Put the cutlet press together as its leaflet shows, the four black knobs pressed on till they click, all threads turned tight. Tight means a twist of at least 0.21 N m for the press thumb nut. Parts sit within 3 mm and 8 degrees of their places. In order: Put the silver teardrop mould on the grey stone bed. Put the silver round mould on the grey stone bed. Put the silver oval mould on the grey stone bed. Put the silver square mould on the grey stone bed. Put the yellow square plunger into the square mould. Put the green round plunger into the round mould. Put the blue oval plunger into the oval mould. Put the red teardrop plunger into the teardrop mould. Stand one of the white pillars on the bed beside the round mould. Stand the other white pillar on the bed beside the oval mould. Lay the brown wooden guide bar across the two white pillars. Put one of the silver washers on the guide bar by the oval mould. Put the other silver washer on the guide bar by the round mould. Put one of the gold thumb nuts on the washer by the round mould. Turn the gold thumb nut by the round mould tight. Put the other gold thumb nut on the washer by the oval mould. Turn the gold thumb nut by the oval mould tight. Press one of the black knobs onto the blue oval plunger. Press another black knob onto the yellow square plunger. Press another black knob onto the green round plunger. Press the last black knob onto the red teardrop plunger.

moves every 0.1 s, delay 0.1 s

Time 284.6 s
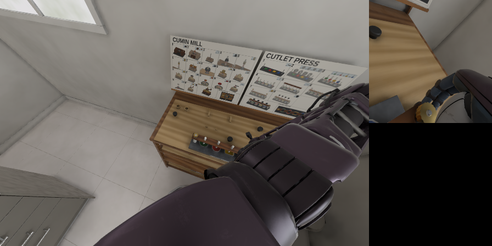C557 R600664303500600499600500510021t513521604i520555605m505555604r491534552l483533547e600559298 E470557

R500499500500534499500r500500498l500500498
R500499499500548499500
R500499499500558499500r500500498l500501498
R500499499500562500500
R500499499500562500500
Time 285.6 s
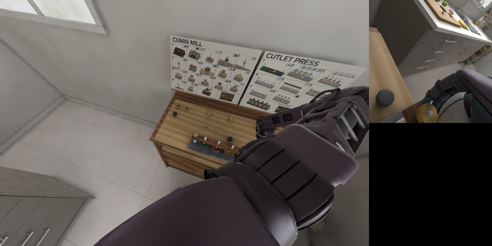C557 R600664303500600500493500400021t510522604i520554605m505555604r492535547l482535543e599561298 E470557

R499499499500562500500
R500499499500562499500
R500499499500562499500
R500499499500562500500
R500499499501562500500
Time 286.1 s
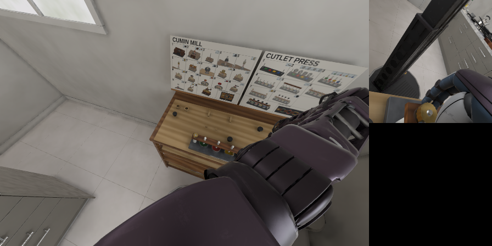C557 R600664303500600499410500456021t512522604i520555605m505556604r492536547l482535543e600561296 E470557

R500499499500562500500
R500499499500562499500
R499499499500562499500
R499499499500562499500
R499499499500562500500t502514496i498492498
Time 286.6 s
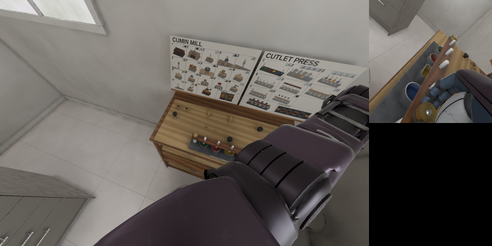C557 R600664304500600500416500554021t513522604i520556605m505556604r492536547l482535543e600557296 E470557

R500499499500563500500
R499499499500562499500
R499499499500562499500
R499499500500562499500
R500499499500556500500
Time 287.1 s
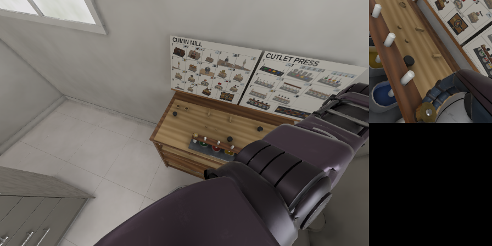C557 R600664304500600500505500600021t513522604i520556605m505555604r492536547l482535543e600557296 E470557

R500499499500546500500
R499499499500531499500t500514496
hold
hold
R500499500500500500500
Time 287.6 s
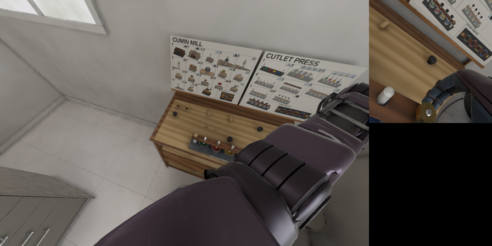C557 R600664303500600500558500582021t512522604i520556605m505555604r492536547l482535543e600557296 E470557

hold
Rt501511498i499494499m500496499
Rt500504500i500498500m500499500
R500500499t500499500i500501500m500501500
Rt500497500i500504500m500503500
R500500499500498500500t500496500i500505500m500505500
R499500500500488500500t500495499i500506499m500506500r500500503l500500502
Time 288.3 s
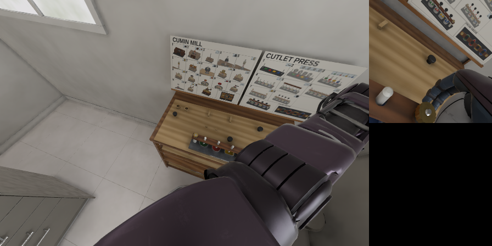C557 R601664303500600500557500582027t512519605i520559606m505558605r492536547l482535543e600558297 E470557

R498500500500474500500t500497500i500504500r500499503l500499503
R498499500500458500500i500502500r500498506l500498505
R499499500500447500500r500500504l500499503
R499499500499440500500r500500503l500500503
R499500499499439500500r500500503l501500501
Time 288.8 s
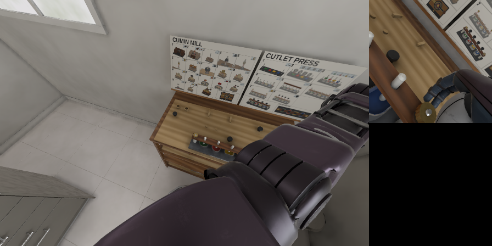C557 R600664304500600500491500600035t512516605i520563605m505562605r492535553l482533548e601557296 E470557

R499499500500439500500r500500502l501500501
R499499500500438500500l500500501
R499499500500438500500r500500501l500500501
R499500499499439500500l500500501
R499500500499439500500
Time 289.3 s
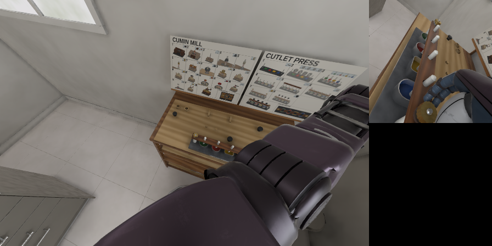C557 R600664303500600500414500551035t512516605i520563605m505562605r492534555l482533549e601558296 E470557

R499499500499439500500
R498499501500439500500
R498499501500439500500
R498499501500439500500
R499499501500438500500
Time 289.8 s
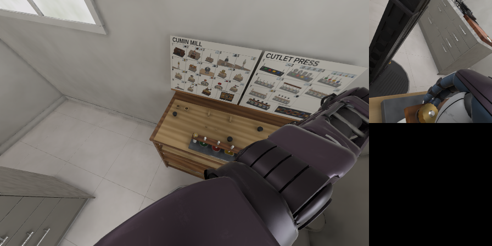C557 R600664303500600500412500453035t512516605i520563605m505562605r492534555l482533550e600561296 E470557

R498499501499438500500
R498499501499438500500
R498499501500439500500
R497500501500439500500
R497500501500438500500
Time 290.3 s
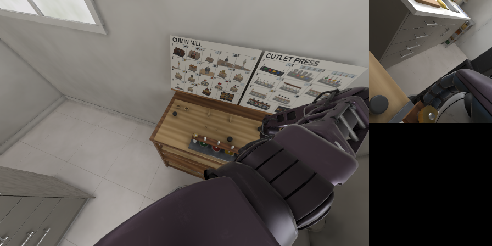C557 R601664303500600499506499400035t512516605i520563605m505562605r492534555l482533550e599561298 E470557

R497499501500438500500
R498499500500439500500
R498499500500439500500
R498500500500439500500
R498499500501440500500
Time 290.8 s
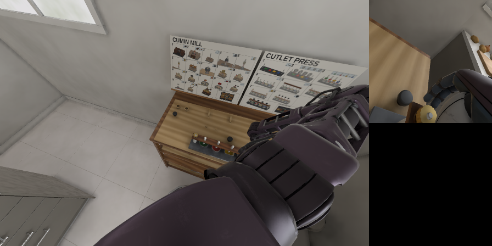C557 R601664303500600499589500455035t512516605i520563605m505562605r492534555l482533550e599560298 E470557

R497500500501449500500
R497500499500461500500
R498500499500478500500
R499499500500491500500
hold
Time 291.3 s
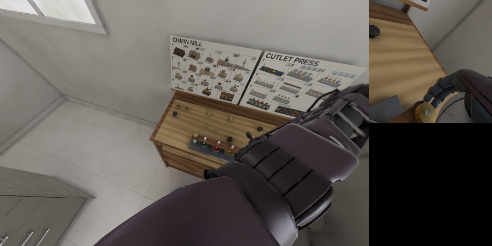C557 R600664303500600500599500510035t512516605i520563605m505562605r492534555l482533550e600559298 E470557

hold
hold
Rt500506500i500495500m500491501
hold
Ri500494500m500495500
Rt500500499i500494500m500497500
